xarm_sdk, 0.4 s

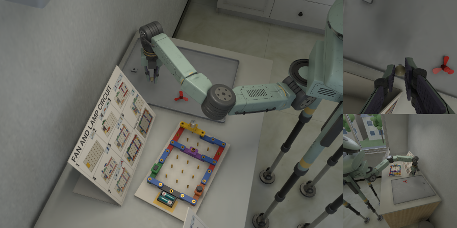R 804 15 112, 1 0 -100, -93 -36 -1, 17. Base. Camera 485 940 1227, 14 -56 -82, -96 -28 3
arm.set_servo_cartesian([804.0, 15.2, 112.5, -179.5, -0.1, -68.8])
arm.set_gripper_position(118)
base.move(0.0, 0.0, 0.0)

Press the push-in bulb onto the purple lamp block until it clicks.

arm.set_servo_cartesian([731.4, 78.1, 118.4, -179.9, 0.1, -69.5])
arm.set_gripper_position(65)
base.move(0.2, 0.2, 0.0)
